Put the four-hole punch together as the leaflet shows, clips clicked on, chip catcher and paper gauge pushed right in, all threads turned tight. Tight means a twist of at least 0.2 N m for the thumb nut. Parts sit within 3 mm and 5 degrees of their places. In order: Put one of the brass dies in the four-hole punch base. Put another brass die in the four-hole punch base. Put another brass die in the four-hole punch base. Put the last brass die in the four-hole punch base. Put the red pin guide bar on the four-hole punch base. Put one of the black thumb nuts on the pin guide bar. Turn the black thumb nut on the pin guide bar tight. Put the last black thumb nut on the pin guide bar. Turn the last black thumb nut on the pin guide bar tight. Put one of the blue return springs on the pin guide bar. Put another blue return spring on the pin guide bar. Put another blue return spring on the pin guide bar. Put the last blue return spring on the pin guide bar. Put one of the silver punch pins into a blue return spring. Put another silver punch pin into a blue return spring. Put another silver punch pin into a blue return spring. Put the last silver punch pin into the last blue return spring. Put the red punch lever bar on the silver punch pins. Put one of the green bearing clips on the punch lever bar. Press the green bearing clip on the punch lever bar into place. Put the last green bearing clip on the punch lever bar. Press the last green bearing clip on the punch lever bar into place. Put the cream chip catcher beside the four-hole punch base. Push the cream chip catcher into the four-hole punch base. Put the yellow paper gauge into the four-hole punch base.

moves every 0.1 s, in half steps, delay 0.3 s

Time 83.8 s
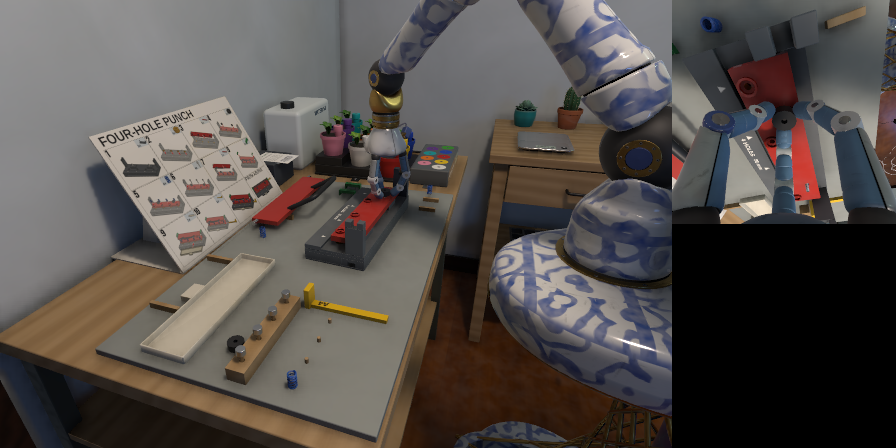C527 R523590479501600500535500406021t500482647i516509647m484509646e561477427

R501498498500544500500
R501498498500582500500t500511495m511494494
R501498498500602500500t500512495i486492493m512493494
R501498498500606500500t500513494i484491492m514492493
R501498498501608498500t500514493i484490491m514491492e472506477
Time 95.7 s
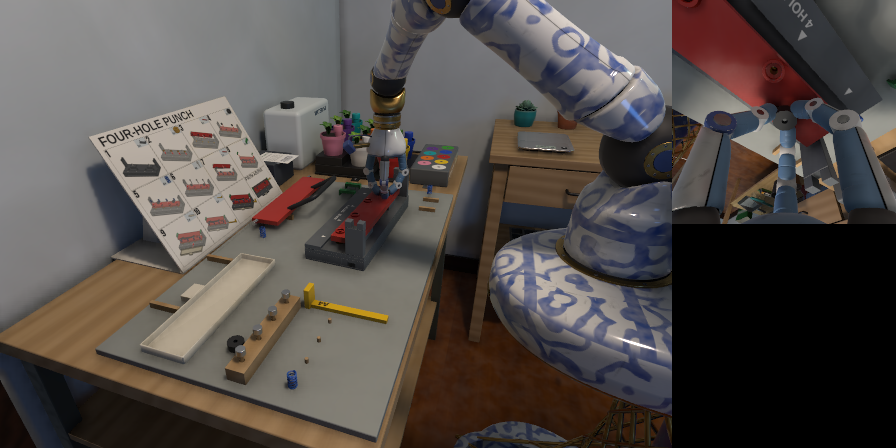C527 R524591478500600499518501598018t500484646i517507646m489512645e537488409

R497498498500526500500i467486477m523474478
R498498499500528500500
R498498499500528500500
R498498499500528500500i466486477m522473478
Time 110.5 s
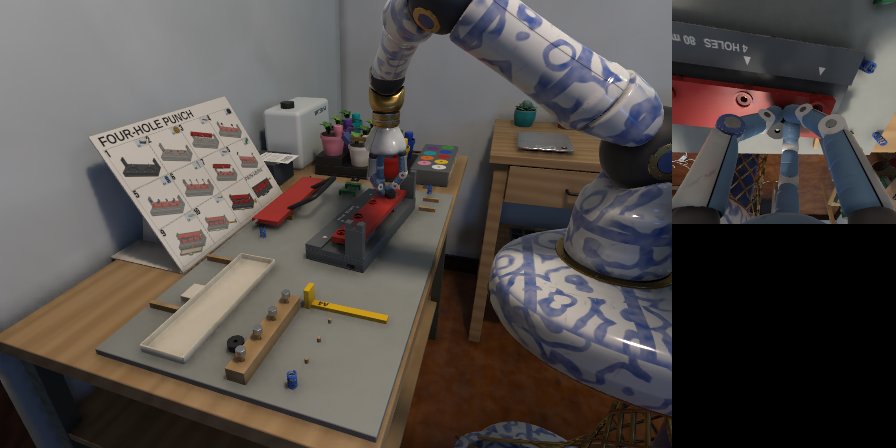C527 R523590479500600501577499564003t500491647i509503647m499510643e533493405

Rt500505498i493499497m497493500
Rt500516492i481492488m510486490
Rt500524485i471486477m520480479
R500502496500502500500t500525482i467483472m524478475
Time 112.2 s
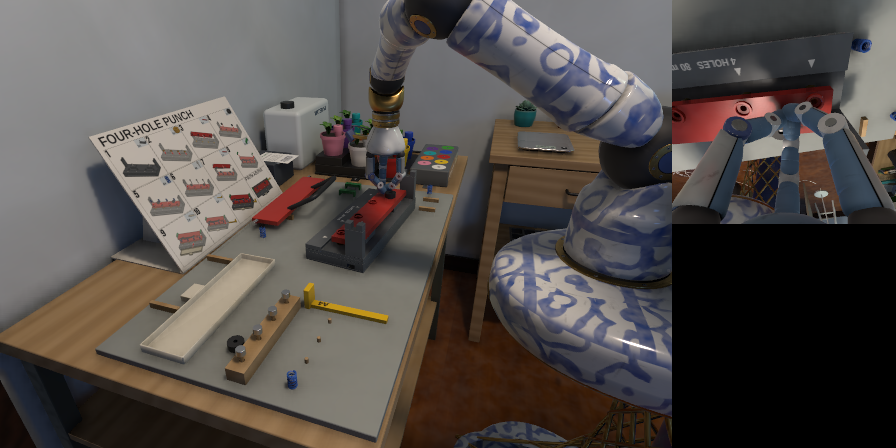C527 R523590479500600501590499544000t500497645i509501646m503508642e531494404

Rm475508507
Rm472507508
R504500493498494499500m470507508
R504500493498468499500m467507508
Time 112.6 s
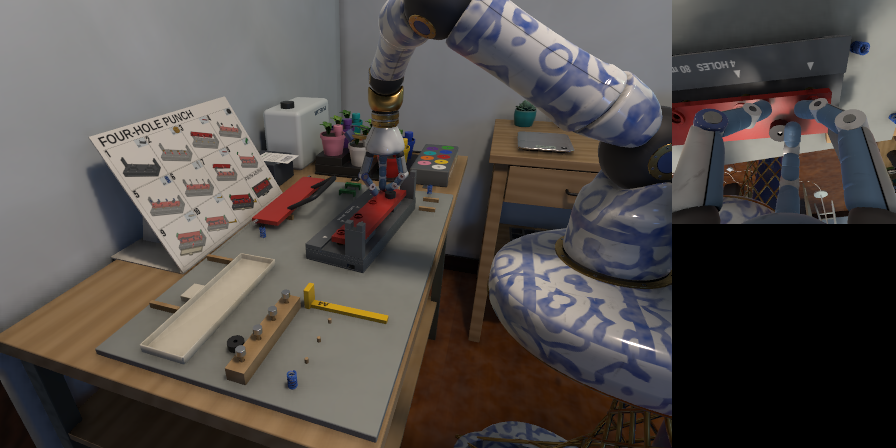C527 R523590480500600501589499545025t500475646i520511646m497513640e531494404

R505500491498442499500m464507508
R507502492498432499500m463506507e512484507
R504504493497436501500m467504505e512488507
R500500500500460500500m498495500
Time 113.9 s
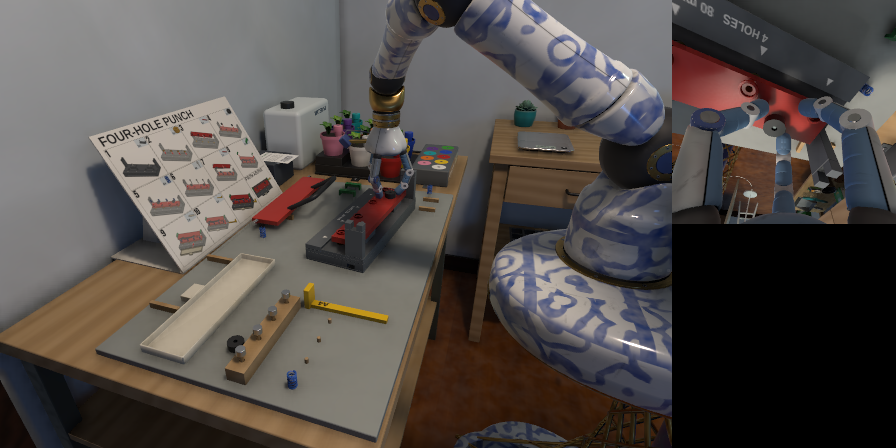C527 R523590479500600501555499583038t500474646i523513646m474515647e535491406

Rt500504500i496498500m500500501
Rt500504500i496498500m500499500
Rt500504500i496498500m500499500
Rt500504500i496498500
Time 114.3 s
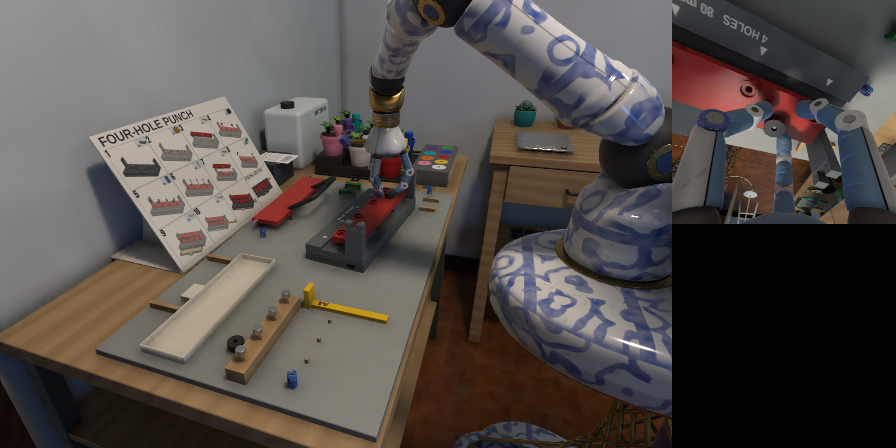C527 R523590479500600501555499583033t500479646i519511646m474515646e535491406

Rt500504500i496498500
Rt500504500i496498500
Rt500504500i496498500
Rt500504500i496498500
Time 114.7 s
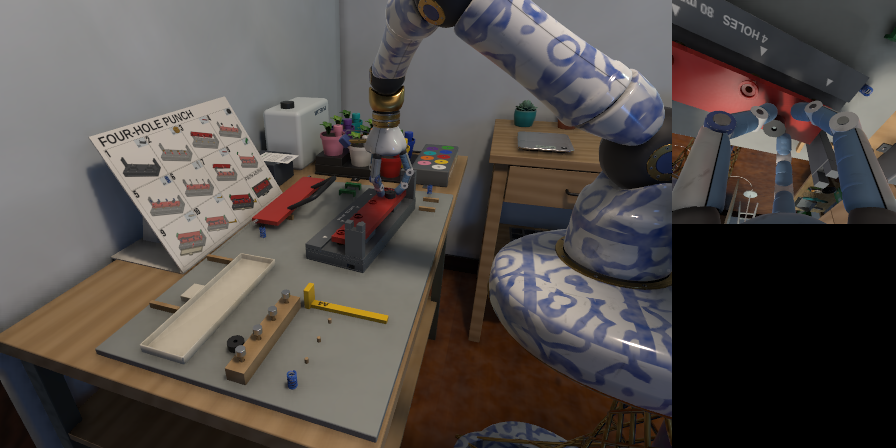C527 R523590479500600501555499583025t500484646i514508646m474515647e535491406

R500500500t500504500i496497500
Rt500499500i496497500
Ri496497500
Rt500502499i498499499m503499499
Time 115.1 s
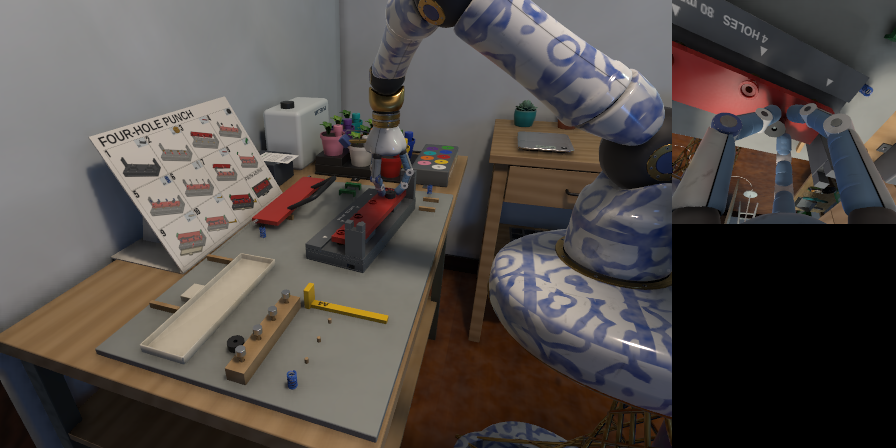C527 R523590479500600501555499583020t500488647i510506647m474515647e535491406

Rt500511495i490494493m513493495
Rt500514494i486492490m517490493
R500500500500510500500i488493491
R500500500500524500500t500512494m511489495
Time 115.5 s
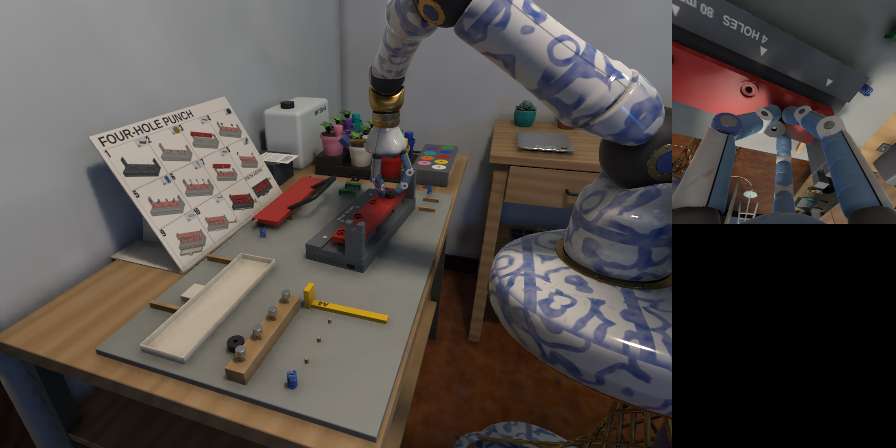C527 R523590479500600501555499583017t500488647i506503647m474515647e535491406

R500498500500534500500t500515492i488492490m513487493
R500498500500538500500t500517490i485490487m516484490
R498500499500540500500t500519489i483488485m519484488
R498500496500540500500t500519487i481486482m520483486
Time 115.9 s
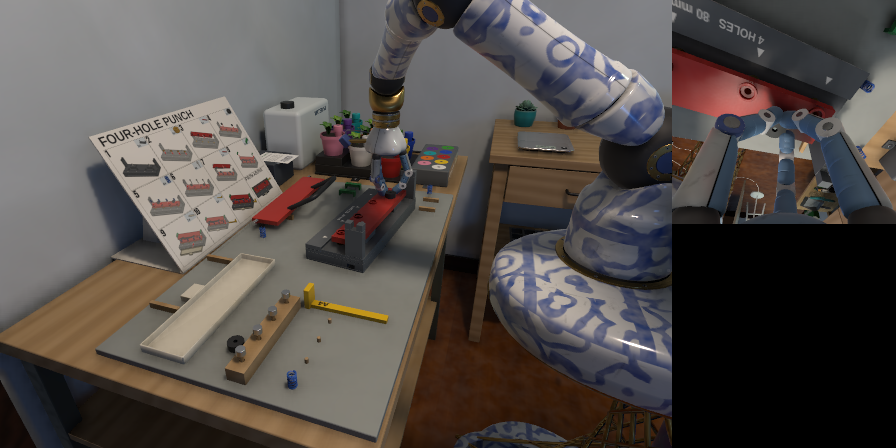C527 R523590479500600501561499579008t500491646i501502644m481516645e534492406

R494502494500528500500t500516490i484485485m512486492
R496502495500514500500t500513492i487487489m505489496
Rt500509496i492490494m499491500
Rt500500502i508499504m491496506
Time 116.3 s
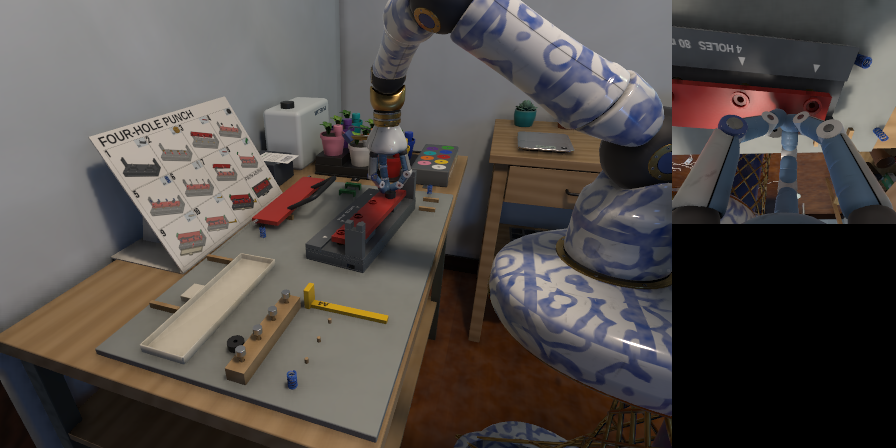C527 R524589480500600501581499559001t500495644i499505643m492513641e533493405

Rt500499502i510501504m495497506
Rt500488501i516505503m492497506
Rt500483499i518507501m485499505
Rt500483499i515507500m480501504
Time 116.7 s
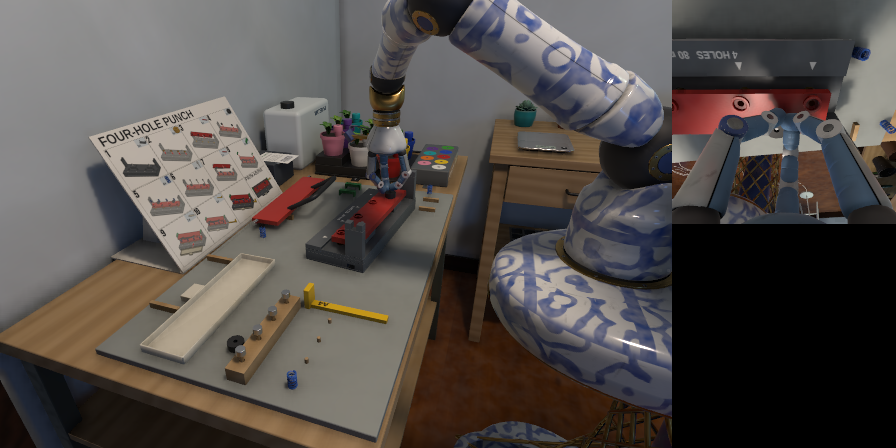C527 R524589480501600501584499554002t500493646i500505644m492514641e532494405

Rm477501505
Rt500496500m475500505
Rm474500506
R502506492497482501500m472500506
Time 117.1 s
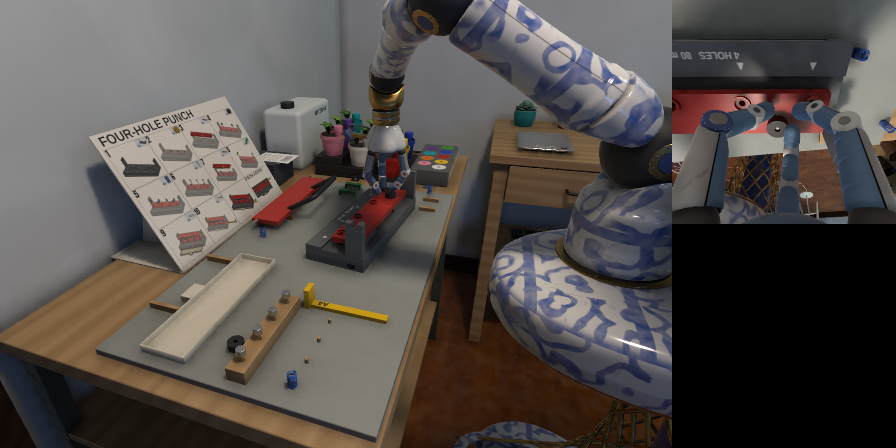C527 R523589480501600501584499554024t500478646i518510647m492515643e532493405

R499508493497454501500m473498506
R498508495499434502500m476495504e509488508
R501502498500430500500m497496500
R503498499500446500500m512498498
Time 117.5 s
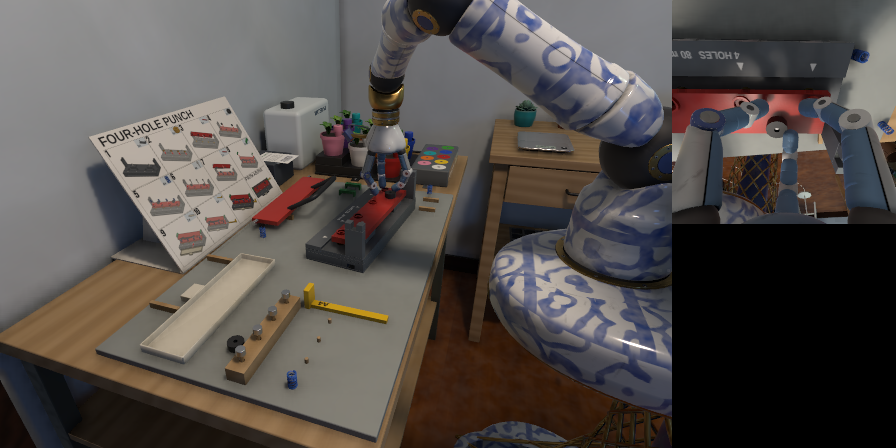C527 R523589480501600501582499558037t500473646i523513647m481519645e533493405

R500498500500474500500m516499498
hold
Rm506500499
Ri499500500
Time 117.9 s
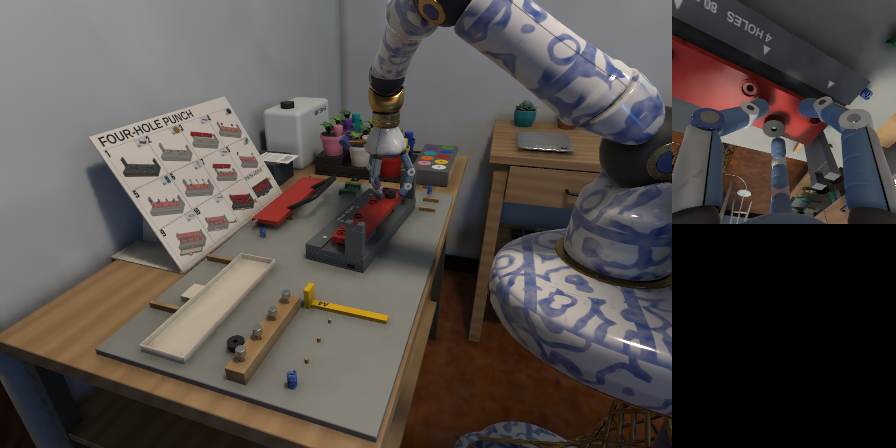C527 R523590479500600501549499587044t500473646i523513647m465514648e535490406

Rt500505500i496498500m501500500
hold
Rt500505500i496497500
Rt500505500i496497500
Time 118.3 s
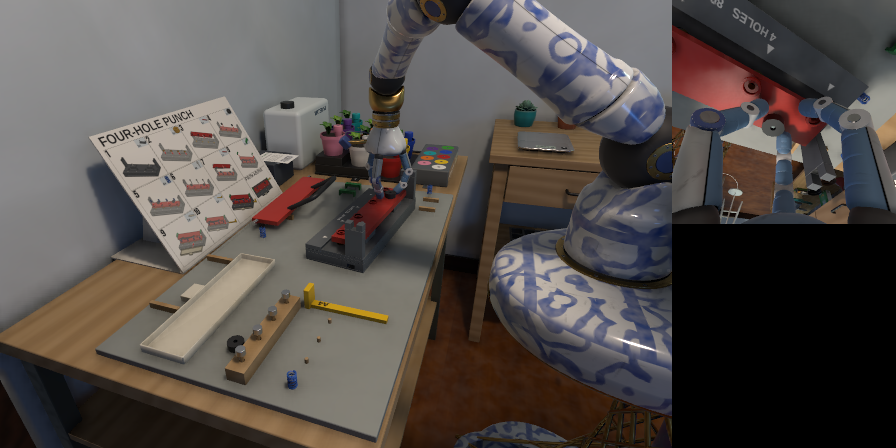C527 R523590479500600501546499589036t500474646i522513647m476514647e535490407

Rt500505500i496497500
Rt500505500i495498500
Rt500505500i495498500
Rt500505500i495498500
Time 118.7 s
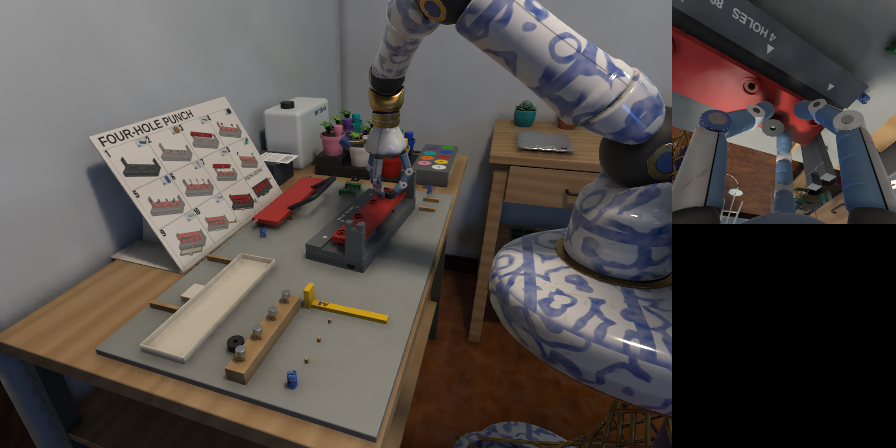C527 R523590479500600501546499589029t500480647i518510647m476514647e535490407

Rt500505500i495497500
Rt500505500i495497500
Rt500499500i495497500
Ri495497500
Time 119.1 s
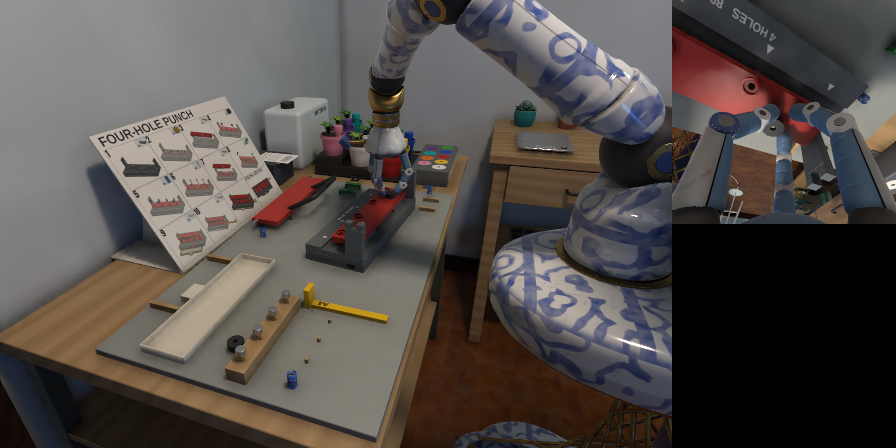C527 R523590479500600501546499589021t500486647i512507647m476514647e535490407

Ri495497499
Rt500508497i493496496m508495497
Rt500515494i487492490m516490493
Rt500514493i488493490m516490492
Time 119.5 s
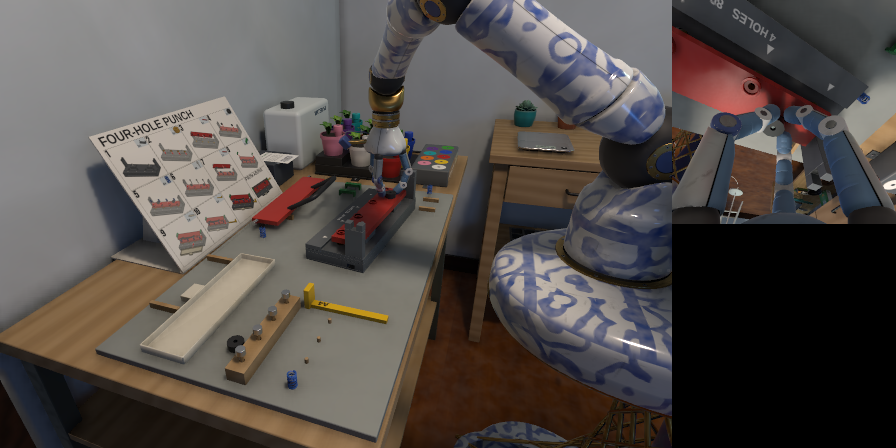C527 R523590479500600501546499589017t500486647i507504647m476514647e535490406

R502500501500510500500m514490493
R502498501500524500500t500515492i489492491m515488492
R500498500500536500500t500517491i486491489m517486490
R500498500500540500500t500519490i484490487m518484489
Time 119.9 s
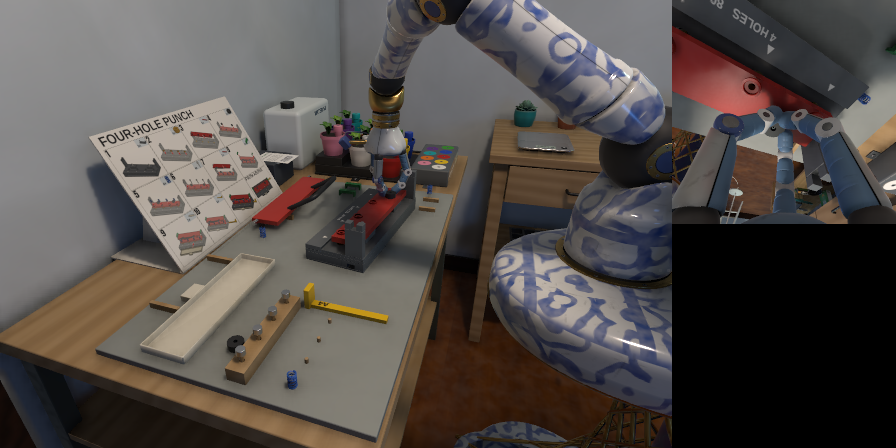C527 R523590479500600501546499589008t500490646i500502643m481513646e535490406

R500498500500538500500t500518490m519484488
R498500496500538500500t500518488i483487484m519483486
R497502494500528500500t500514491i487487488m511488492
R497502494500514500500t500512494i490490492m505490497
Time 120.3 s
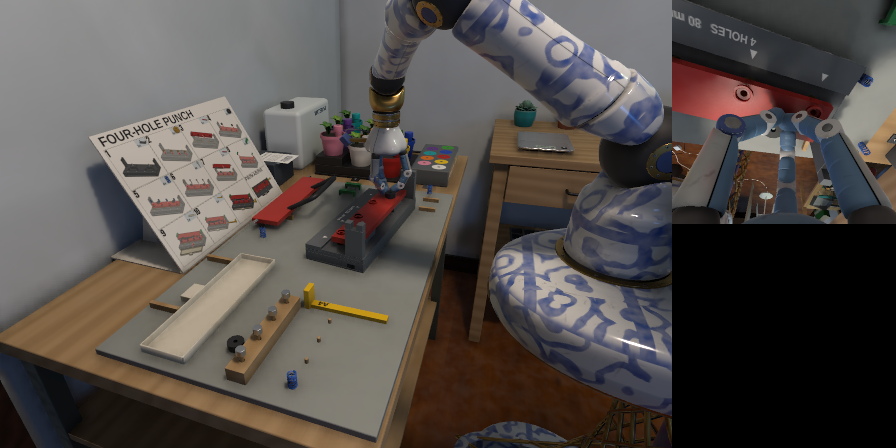C527 R524590480500600501567499574003t500494645i498504642m488512643e534492406

Rt500499502i509501505m490498506
Rt500501501m492496505
Rt500504500i507501503m493495504
R498504495497506501500m494494504
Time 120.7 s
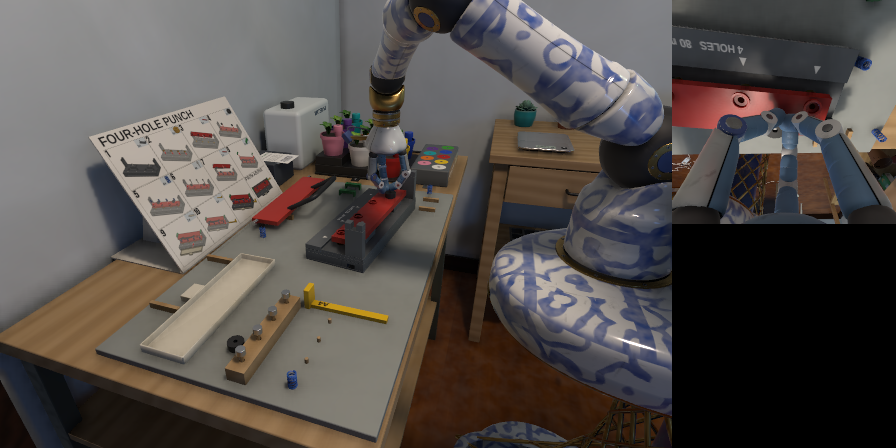C527 R524589480501600501578499562001t500493645i499503643m492513642e533493405

R498506495497518501500m495494504
R498506495499520502500t500503499m495494503
Rm496493503
hold
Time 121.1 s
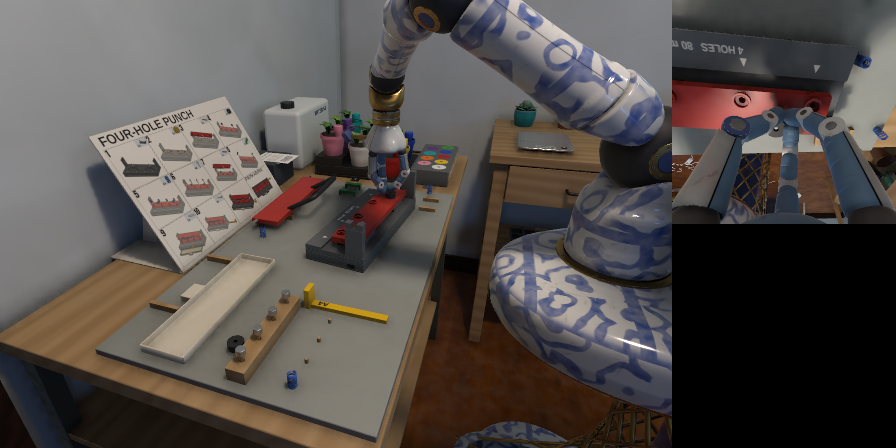C527 R524589480501600501580499560003t500493647i506505646m494513644e533493405

R500500500500500500500m496492503
Rm496492502
Rm498492502
Rm499492501
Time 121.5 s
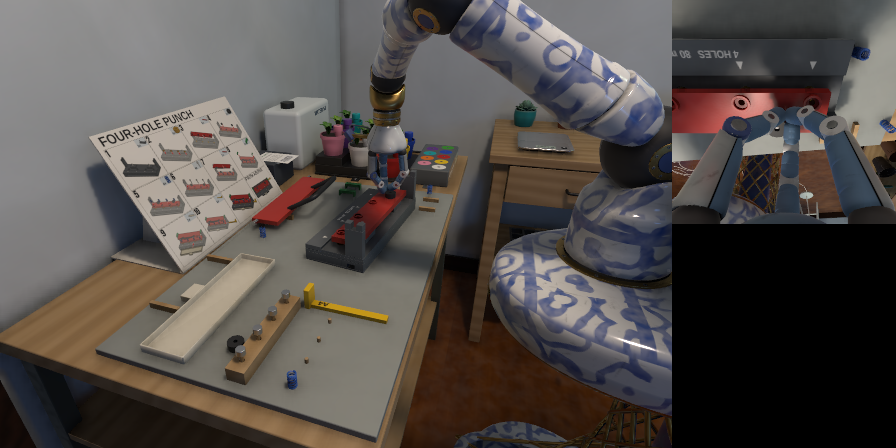C527 R524589480500600501584499554003t500494647i507505647m496512644e533493405

R498502496m500492501
Rt500506497i494496496m501491497
R498502496500510500500t500508496i490494494m504489495
R498502496500524500500t500513493i484491490m510486491
R498502496499530502500t500505497i492496496m501491497
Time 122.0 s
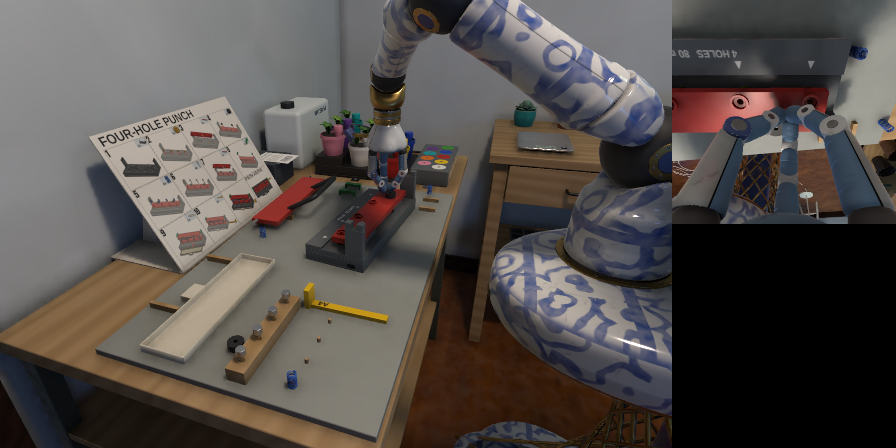C527 R524588480501600501584499554002t500494647i509505647m497510647e533493405

R498502496499530502500t500503499i495498498m499493499
R498500496500520500500m498493499
Rt500503498
R498500495
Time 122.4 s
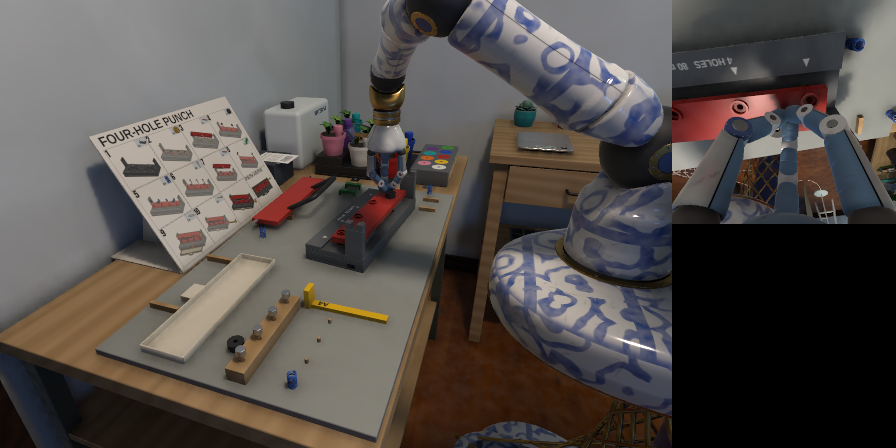C527 R524589480501600501591499542000t500496646i508504647m498509645e532494404

hold
hold
R498500495499512502500i495498497m497493499
R498500495499524502500
